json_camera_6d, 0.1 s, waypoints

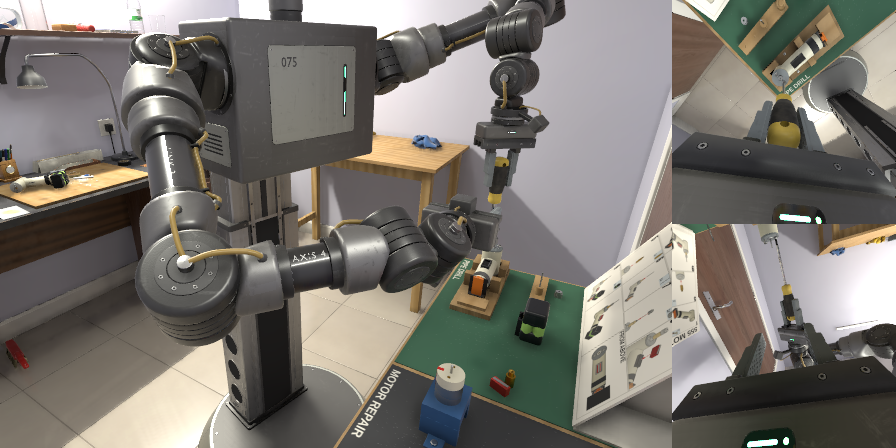R 245 -24 713, 55 -27 79, -84 -22 50, 54. L 347 -94 881, 0 92 39, -100 3 -8, 32. Base. Camera 1291, 1 -92 -39
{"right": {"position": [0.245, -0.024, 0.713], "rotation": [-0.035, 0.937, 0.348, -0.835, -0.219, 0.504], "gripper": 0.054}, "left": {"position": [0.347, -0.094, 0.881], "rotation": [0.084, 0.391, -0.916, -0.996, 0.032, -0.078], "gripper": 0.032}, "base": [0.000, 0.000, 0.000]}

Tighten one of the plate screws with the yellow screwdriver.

{"right": {"position": [0.245, -0.024, 0.713], "rotation": [-0.032, 0.942, 0.335, -0.836, -0.209, 0.508], "gripper": 0.054}, "left": {"position": [0.348, -0.092, 0.882], "rotation": [-0.799, 0.235, -0.554, -0.601, -0.322, 0.731], "gripper": 0.023}, "base": [0.000, 0.000, 0.000]}
